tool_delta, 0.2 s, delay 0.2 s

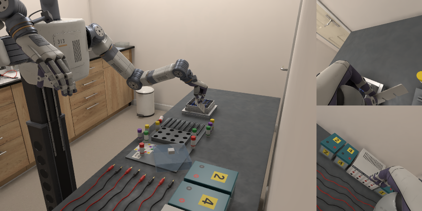R -276 210 652, 0 100 0, 89 0 -45, 96, tips 15 -12 123, 21 106 124, 4 106 125, -13 107 122, -28 104 102. L 217 505 1282, 5 100 5, -91 6 -40, 0, tips 15 -40 124, 17 -52 126, 7 -45 63, -10 -42 56, -21 -41 51. Base. Camera 632, -1 38 92, 100 1 0

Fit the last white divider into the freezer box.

R500500500 L466481503500495464500t501491497i501508497m500500500r500500500l500500500 B500500500
